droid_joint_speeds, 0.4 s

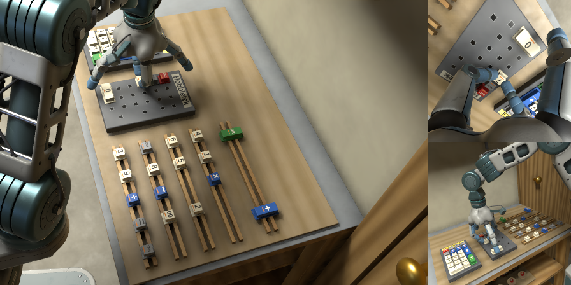R joints -13 -51 24 95 0 61 -40, 403 402 58, 0 0 -100, -23 97 0, 14, tips 0 -17 157, 107 0 150, 0 16 158, -107 0 151. Torso joints 529. Camera 406 -337 865, 14 56 -82, 99 -10 10

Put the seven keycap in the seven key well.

[0.00, 0.00, 0.00, 0.00, 0.00, 0.00, 0.00, 0.91, 0.000, -0.013, 0.002, 0.000, 0.000, 0.000, 0.000, 0.019, 0.008, 0.000, 0.000, 0.000, 0.000]
